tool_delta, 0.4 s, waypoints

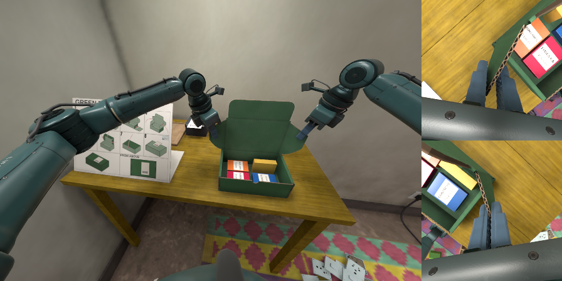R 309 264 399, -18 96 22, 71 -3 70, 2. L 10 288 444, 29 93 21, 49 4 -87, 13. Base. Camera 1233, 0 58 81, 100 0 0

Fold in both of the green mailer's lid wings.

R502482500489500541498 L497524503522546464499 B500500500
